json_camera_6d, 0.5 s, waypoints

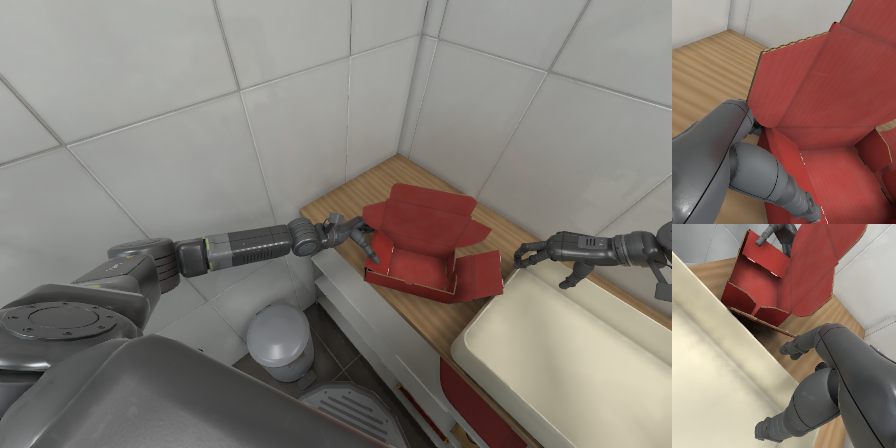R 470 111 601, -6 60 79, -83 -48 30, 83, tips 15 -3 125, 23 95 127, 6 97 125, -10 41 66, -22 39 59. L 117 54 720, 80 54 25, -30 73 -62, 96, tips 21 10 123, 21 -98 126, 4 -106 125, -12 -107 122, -28 -105 102. Base. Head 22 50. Camera 1449, 0 -64 -77
{"right": {"position": [0.470, 0.111, 0.601], "rotation": [-0.558, 0.639, -0.529, -0.828, -0.476, 0.298], "gripper": 0.083, "thumb": [0.015, -0.003, 0.125], "index": [0.023, 0.095, 0.127], "middle": [0.006, 0.097, 0.125], "ring": [-0.010, 0.041, 0.066], "little": [-0.022, 0.039, 0.059]}, "left": {"position": [0.117, 0.054, 0.720], "rotation": [0.518, -0.423, -0.743, -0.297, 0.726, -0.620], "gripper": 0.096, "thumb": [0.021, 0.010, 0.123], "index": [0.021, -0.098, 0.126], "middle": [0.004, -0.106, 0.125], "ring": [-0.012, -0.107, 0.122], "little": [-0.028, -0.105, 0.102]}, "base": [0.000, 0.000, 0.000], "head": [0.385, 0.874]}

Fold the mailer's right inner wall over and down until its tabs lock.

{"right": {"position": [0.462, 0.124, 0.621], "rotation": [-0.578, 0.632, -0.517, -0.813, -0.500, 0.298], "gripper": 0.085, "thumb": [0.015, -0.002, 0.124], "index": [0.024, 0.100, 0.125], "middle": [0.006, 0.097, 0.125], "ring": [-0.010, 0.040, 0.066], "little": [-0.021, 0.039, 0.059]}, "left": {"position": [0.115, 0.056, 0.725], "rotation": [0.525, -0.413, -0.744, -0.296, 0.731, -0.615], "gripper": 0.094, "thumb": [0.012, 0.008, 0.123], "index": [0.021, -0.095, 0.127], "middle": [0.004, -0.106, 0.125], "ring": [-0.012, -0.107, 0.122], "little": [-0.028, -0.105, 0.102]}, "base": [0.000, 0.000, 0.000], "head": [0.387, 0.874]}
